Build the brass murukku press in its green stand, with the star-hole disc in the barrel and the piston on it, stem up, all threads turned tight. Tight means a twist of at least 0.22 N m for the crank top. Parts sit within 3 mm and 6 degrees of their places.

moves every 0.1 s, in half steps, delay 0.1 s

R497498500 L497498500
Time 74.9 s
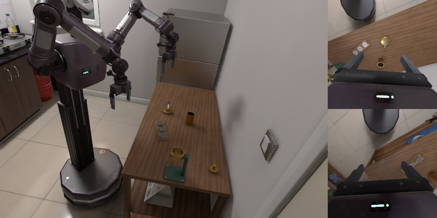C535 R457650478500600500554500584110e396535453 L522629563500600500555500584110e461546608

B502501495
B506503481
B511505464
R500502494 B516507449
L500500494 B520509440
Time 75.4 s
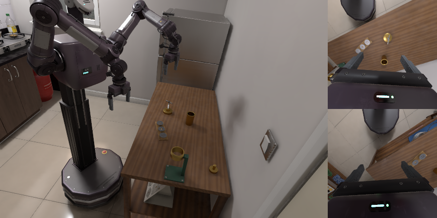C535 R455650468500600500564500577110e393535451 L530629544500600500565500576110e473546598

B521509437
B520508440
B517507448
B512506462
B506503480
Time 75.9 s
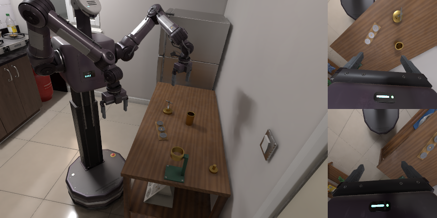C535 R452651452500600500578500563110e386535448 L540629512500600500578500563110e495546576

hold
hold
hold
R499500499
hold
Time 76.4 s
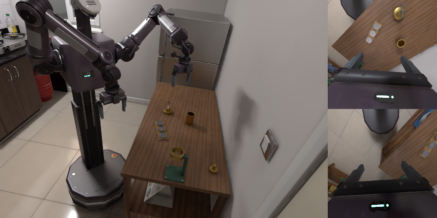C535 R451650453500600500578500563110e386535448 L539629513500600500578500563110e496546575

hold
hold
hold
hold
L511526512500500500474
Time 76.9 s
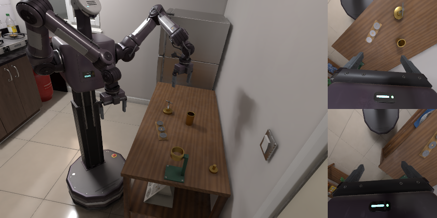C535 R451650453500600500578500563110e386535448 L540629513500600500578500562110e496546574

L528556520
L539574526
L543580530
L543584533
L542582535
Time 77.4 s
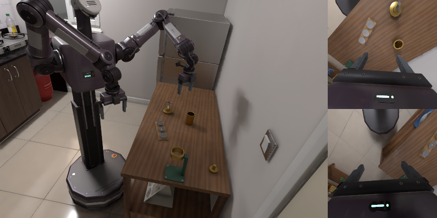C535 R452651453500600500578500563110e386535448 L551649520499600500578501562084e504555575

L542582535
L542582532
L543584530
L543580530e530538476
L538570528e526532475
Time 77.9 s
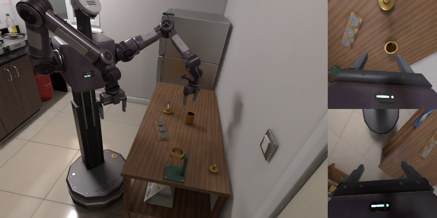C535 R452651453500600500578500563110e386535448 L565675529499600500578501563084e513566572

L529558525
L522542517
L514528512
L504512507
hold
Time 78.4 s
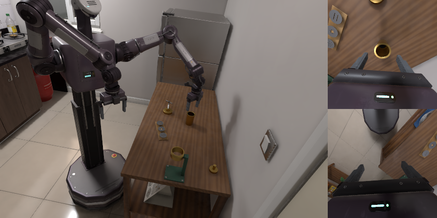C535 R451650453500600500578500563110e385535448 L570684533499600500578500562084e517572569

hold
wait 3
L494496500
L494494500
hold
hold
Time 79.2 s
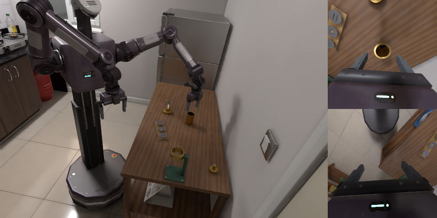C535 R451650453500600500578500563110e386535448 L570684533500600500578500563084e516571569

hold
L496524501
L497550500
L499558501
L500548500
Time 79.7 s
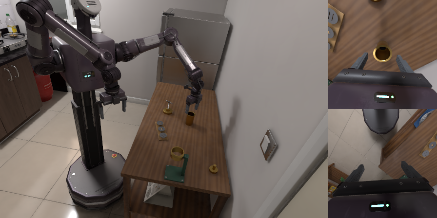C535 R452650453500600500578500563110e386535448 L570694533499600500578500563084e519576567

L497526500
hold
hold
L496496501501500499460
L499498501501500499460
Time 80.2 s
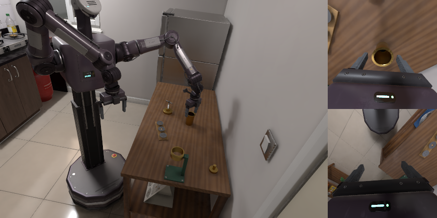C535 R451650453500600500578500563110e385535448 L570696533500600500578500563084e520578566

L497498500500500500460
hold
L496496501500500500460
L496496501500500500490
L496496501500500500490
L496496501500500500490
hold
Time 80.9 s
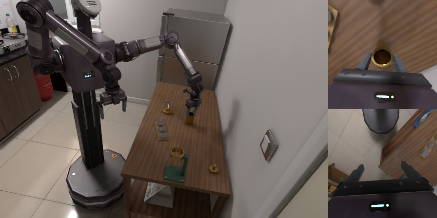C535 R452650453500600500578500563110e385535448 L570696533500600500578500563063e520578566

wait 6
L497482500
L497464503
L493436510
L485412522500500497500
L479400539e464452546
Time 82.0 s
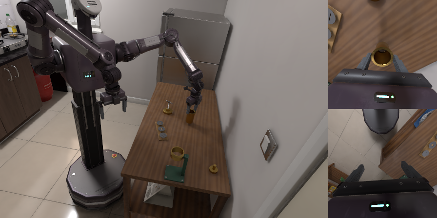C535 R452651453500600500578500563110e385535448 L569687534500600500578500563063e516572572

L472404555500500500500e457452547
L471408562e452454546
L472410563e448450539
L471408562e443448530
L469410560e442450523
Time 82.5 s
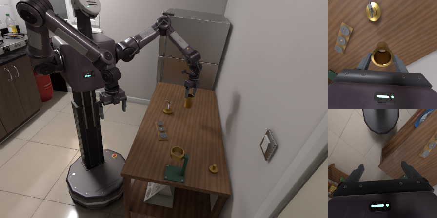C535 R451650453500600500578500563110e386535448 L563662549500600500578500562063e501558585

L472418555e447458517
L478430546e456466509
L484448535e469474502
L488462522
L491480511
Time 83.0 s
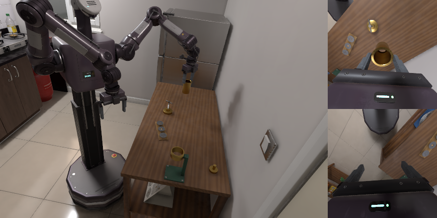C535 R451650453500600500578500563110e386535448 L558644562500600500578500563063e489549589

L496492504
hold
hold
hold
B501499494
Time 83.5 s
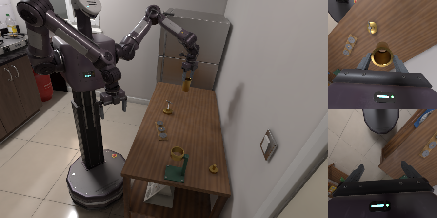C535 R452650453500600500578500563110e386535448 L557643562500600500578500562063e488549589

B504498483
B507496471
B509495460
B511493450
B513492441
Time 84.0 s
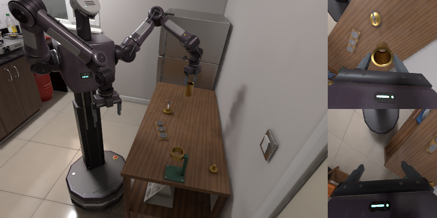C535 R443651442500600500585500553110e376535445 L561643538500600500585500552063e496549573

B514491434
B515490429
B516489426
B516489424
B516490424
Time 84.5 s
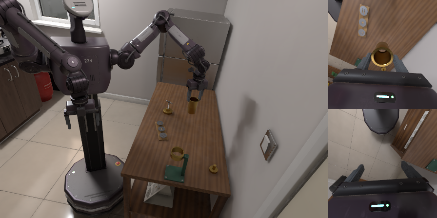C535 R418650422500600500596500528110e355535443 L558643482500600500596500527063e504549534

B516490427
B515491432
B513491438
B511492445
B510494454
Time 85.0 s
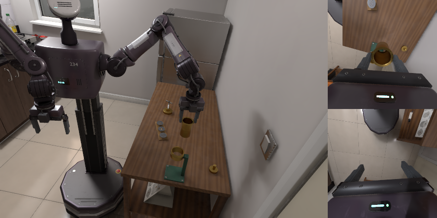C535 R388651410500600500600500501110e335535447 L540643430500600500600500500063e503549497

B508496465
B505497476
B502498488
hold
hold
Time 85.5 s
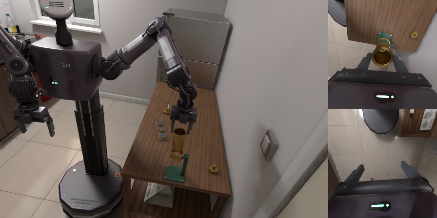C535 R382651408500600500600500495110e329535449 L534643419500600500600500494063e500549485

hold
hold
hold
L493510501500500492500
L491522503499500484500
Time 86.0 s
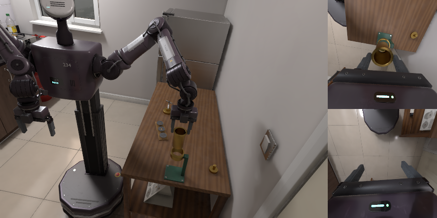C535 R382651408500600500600500495110e329535449 L534645419503600500600497494063e500549486

L491522503499500484500
L494514503499500487500
L494506503499500493500
hold
hold
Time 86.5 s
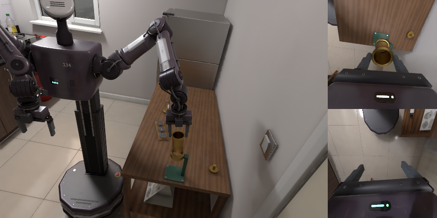C535 R382650408500600500600500495110e329535449 L532649419512599499599488495063e501550486

hold
L501508501
L504518501501500499500
L503516503
L499508501
L494502503500500500500
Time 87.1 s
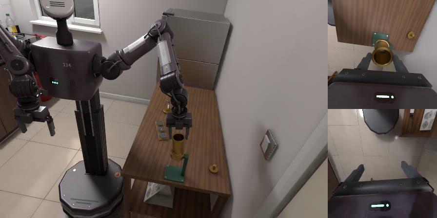C535 R382650408500600500600500495110e329535449 L533653419512599500599488495063e503552485

L490500504
L496502504500500503500
L500506503500500506500
hold
L497500503
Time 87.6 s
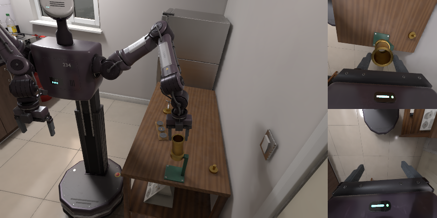C535 R382650408500600500600500495110e329535449 L533655419510599500599490495063e504553484

hold
hold
hold
hold
L501504501501500510500
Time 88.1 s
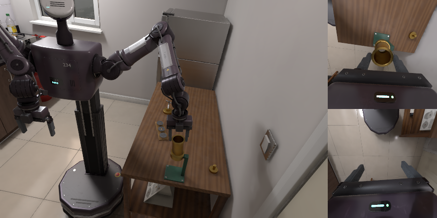C535 R382650408500600500600500495110e329535449 L533655419510599500599490495063e504553484

L507514502501500516500
L508530503500500514500
L506540503500500508500
L503548503
L500552503500500500500
